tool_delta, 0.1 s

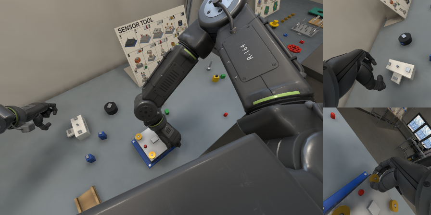R 37 519 181, -1 100 1, 83 1 -56, 20, tips 12 23 104, 20 55 105, 5 56 105, -8 33 53, -18 33 48. L -406 452 234, 0 100 0, -1 0 -100, 20, tips 14 -17 90, 14 -62 92, 5 -36 62, -9 -34 55, -18 -32 50. Base. Head -23 57. Camera 583, 0 84 54, 100 0 0

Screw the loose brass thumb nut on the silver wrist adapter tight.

R500501500499500570485t503517495i498489497m500490497r500500499l501500498 L500500500500500500501t500501501i501500500m500500500r500500500l501500499 B500500500
